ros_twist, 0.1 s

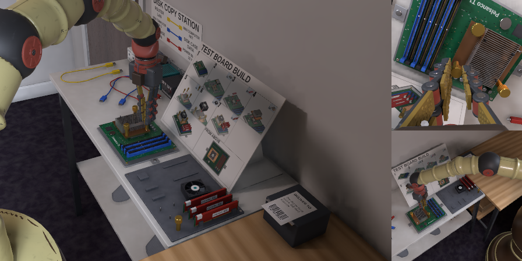R 651 498 78, 0 1 -100, -39 92 1, 16. Camera 43 -562 830, 50 67 -55, 81 -58 4

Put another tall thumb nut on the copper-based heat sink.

twist: {linear: {x: 0.000, y: 0.000, z: 0.000}, angular: {x: 0.00, y: 0.00, z: -2.17}}
gripper: {position: 0.000}
